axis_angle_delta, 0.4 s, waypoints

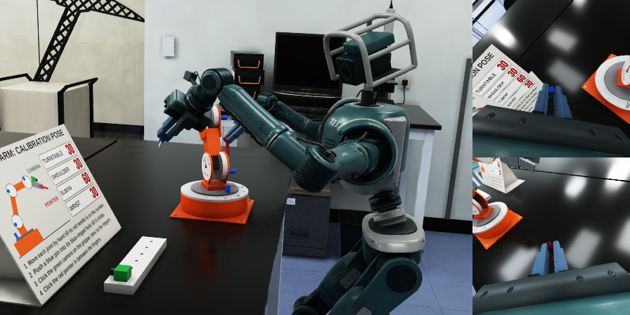R 469 -206 129, 57 58 -58, 71 -70 1, 11. L 550 366 252, 66 -29 -70, -73 -49 -48, 12. Base. Camera 198 1745 546, 12 -96 -24, -99 -13 4

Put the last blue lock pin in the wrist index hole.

right position: 0.0 0.0 0.0; gripper: 0.0
left position: -3.1 -12.8 7.0; rotation: 0.75 -0.34 -0.56 24.3; gripper: 0.0
